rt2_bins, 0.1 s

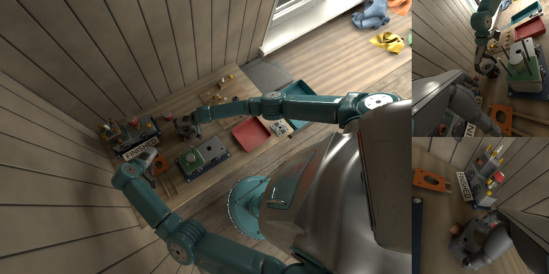R 617 -46 59, 0 -1 -100, 96 27 0, 83, tips 15 -2 124, 21 96 125, 4 97 125. L 601 180 173, 0 0 -100, -34 94 0, 68, tips 15 10 124, 15 -103 124, 6 -44 74. Base. Camera 292 211 993, 21 -28 -94, -84 -55 -3

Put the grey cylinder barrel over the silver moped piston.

0 128 128 128 128 128 128 59 128 130 128 128 126 128 128 127 128 128 128 128 128 128 128 73 128 128 128 128 128 128 128 128 128 128 128 128
